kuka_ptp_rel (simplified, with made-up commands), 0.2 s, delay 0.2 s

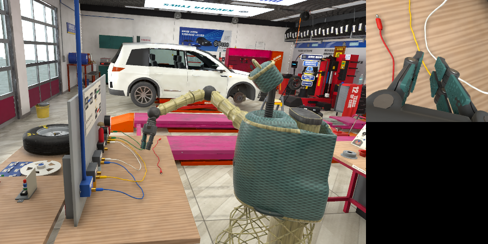R joints 123 52 52 105 124 53 -39, 752 -212 112, 10 44 -89, 97 -24 0, 25. Torso joints 515. Base. Camera 359 1366 725, 10 -96 -26, -99 -11 6

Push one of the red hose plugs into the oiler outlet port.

PTP_REL {A1 -1.39, A2 0.12, A3 1.06, A4 2.65, A5 0.54, A6 1.50, A7 -5.64}
